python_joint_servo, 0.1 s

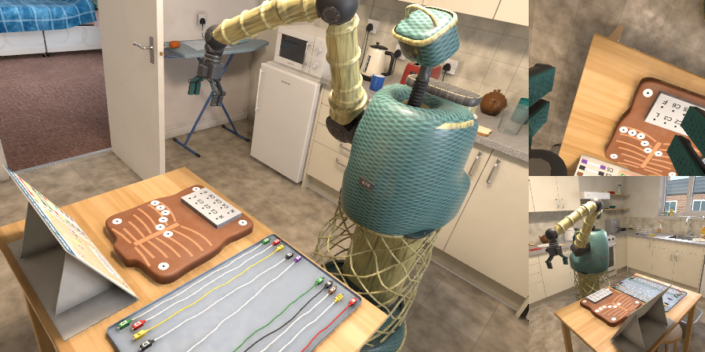R joints 148 -11 -68 119 -131 62 83, 471 -599 333, 17 -1 -99, -15 99 -4, 112. Torso joints 513. Base. Camera 1241 535 846, -61 -60 -51, -75 65 12
arm.servo_j([2.577, -0.186, -1.189, 2.075, -2.279, 1.079, 1.443])
arm.gripper.move(0.112)
torso.move(0.513)
base.move(0.000, 0.000, 0.000)

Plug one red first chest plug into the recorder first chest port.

arm.servo_j([2.605, -0.164, -1.137, 2.094, -2.168, 1.000, 1.314])
